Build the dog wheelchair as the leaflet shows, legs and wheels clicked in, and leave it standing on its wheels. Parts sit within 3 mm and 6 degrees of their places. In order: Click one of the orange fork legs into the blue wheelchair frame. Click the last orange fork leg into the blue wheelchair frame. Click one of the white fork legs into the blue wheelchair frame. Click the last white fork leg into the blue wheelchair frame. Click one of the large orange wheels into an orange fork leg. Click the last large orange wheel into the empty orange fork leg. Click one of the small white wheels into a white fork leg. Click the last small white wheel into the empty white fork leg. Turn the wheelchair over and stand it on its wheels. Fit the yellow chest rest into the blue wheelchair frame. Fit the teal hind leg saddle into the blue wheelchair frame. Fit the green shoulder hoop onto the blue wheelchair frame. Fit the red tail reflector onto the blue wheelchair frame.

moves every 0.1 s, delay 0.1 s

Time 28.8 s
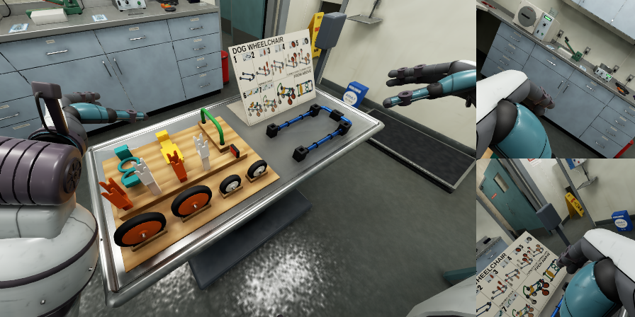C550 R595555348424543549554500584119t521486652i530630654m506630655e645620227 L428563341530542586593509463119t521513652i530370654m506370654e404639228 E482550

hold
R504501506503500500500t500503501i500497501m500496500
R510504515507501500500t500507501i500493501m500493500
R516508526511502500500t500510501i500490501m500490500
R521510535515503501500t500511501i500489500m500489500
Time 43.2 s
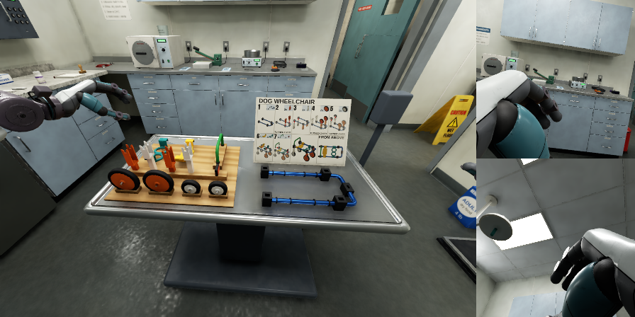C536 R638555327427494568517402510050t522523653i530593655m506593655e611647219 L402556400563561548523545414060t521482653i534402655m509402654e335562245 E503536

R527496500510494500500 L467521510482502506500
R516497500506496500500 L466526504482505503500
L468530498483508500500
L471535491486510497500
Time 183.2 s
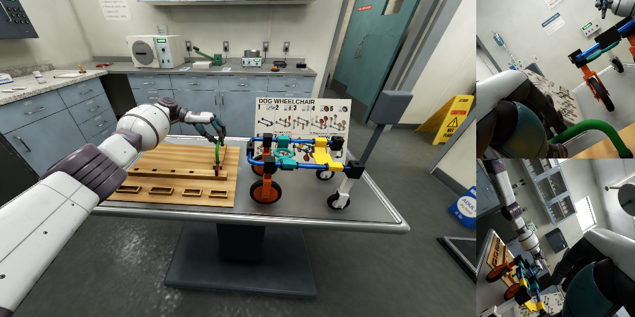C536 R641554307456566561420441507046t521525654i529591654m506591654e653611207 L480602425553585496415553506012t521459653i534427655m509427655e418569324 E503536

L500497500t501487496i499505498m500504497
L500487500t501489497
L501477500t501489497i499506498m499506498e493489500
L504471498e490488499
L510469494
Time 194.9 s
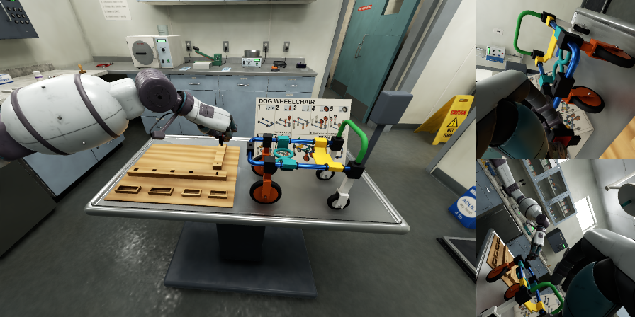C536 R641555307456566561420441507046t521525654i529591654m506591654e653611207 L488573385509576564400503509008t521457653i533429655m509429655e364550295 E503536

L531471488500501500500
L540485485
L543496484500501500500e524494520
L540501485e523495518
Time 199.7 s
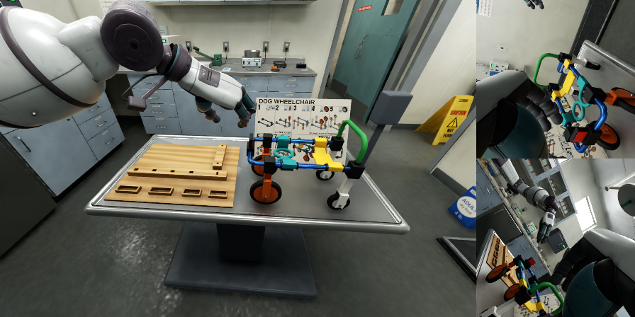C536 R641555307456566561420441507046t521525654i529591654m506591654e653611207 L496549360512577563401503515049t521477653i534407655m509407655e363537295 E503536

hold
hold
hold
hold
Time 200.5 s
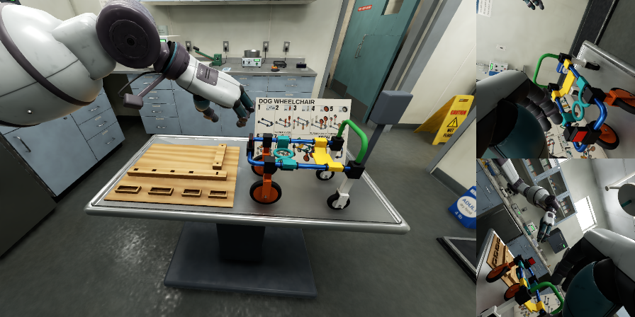C536 R641555307456566561420441507046t521525654i529591654m506591654e653611207 L495549360511577562401502515049t521477653i534407655m509407655e363537294 E503536

hold
hold
hold
hold
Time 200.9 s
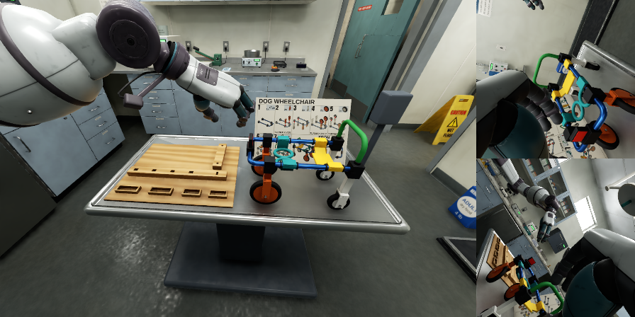C536 R641555307456566561420441507046t521525654i529591654m506591654e653611207 L495549360511577562401502515049t521477653i534407655m509407655e363537294 E503536

done
